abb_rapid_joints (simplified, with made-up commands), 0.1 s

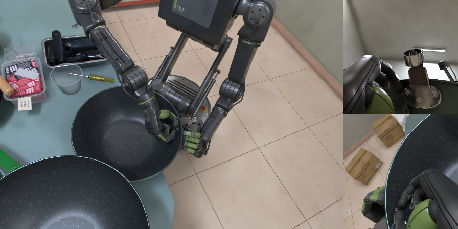R joints 79 13 -97 83 87 -29 81, 470 173 82, -43 74 -52, 89 25 -38, 1, tips 17 32 108, 19 53 107, 7 44 66, -10 42 59, -22 40 54. L joints 13 10 -10 56 0 86 70, 478 177 86, 45 -75 48, -11 -58 -81, 0, tips 17 -35 106, 19 -57 107, 6 -45 63, -10 -43 56, -22 -42 51. Torso joints 275. Camera 849 244 750, -53 -15 -83, -48 86 16
T_ROB_R: MoveAbsJ [78.8,13.4,-97.1,83.2,86.6,-29.1,80.9], v10, fine, tool0;
T_ROB_R: g_MoveTo 1.4;
T_ROB_R: Set_thumb [16.9,32.5,108.0];
T_ROB_R: Set_index [19.1,53.4,106.6];
T_ROB_R: Set_middle [6.7,44.2,66.5];
T_ROB_R: Set_ring [-10.4,42.0,58.8];
T_ROB_R: Set_little [-21.7,40.3,53.5];
T_ROB_L: MoveAbsJ [12.8,10.4,-9.7,56.1,-0.4,86.1,70.2], v10, fine, tool0;
T_ROB_L: g_MoveTo 0.4;
T_ROB_L: Set_thumb [16.7,-35.5,105.9];
T_ROB_L: Set_index [18.6,-56.8,107.2];
T_ROB_L: Set_middle [6.4,-45.0,63.0];
T_ROB_L: Set_ring [-10.2,-42.8,56.2];
T_ROB_L: Set_little [-22.2,-41.9,51.0];
Set_torso [275.2];

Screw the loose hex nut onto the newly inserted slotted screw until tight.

T_ROB_R: MoveAbsJ [78.7,13.3,-97.0,82.8,86.8,-29.1,80.7], v30, fine, tool0;
T_ROB_R: g_MoveTo 0.0;
T_ROB_R: Set_thumb [17.5,37.8,104.5];
T_ROB_R: Set_index [18.8,52.8,107.0];
T_ROB_R: Set_middle [6.6,44.4,66.6];
T_ROB_R: Set_ring [-10.6,42.1,58.5];
T_ROB_R: Set_little [-21.3,40.2,53.5];
T_ROB_L: MoveAbsJ [12.5,10.4,-9.8,56.6,-0.6,85.9,70.2], v30, fine, tool0;
T_ROB_L: g_MoveTo 0.0;
T_ROB_L: Set_thumb [17.8,-40.8,103.1];
T_ROB_L: Set_index [20.0,-50.3,103.7];
T_ROB_L: Set_middle [6.4,-45.2,63.6];
T_ROB_L: Set_ring [-10.3,-42.7,56.6];
T_ROB_L: Set_little [-21.6,-41.7,51.4];
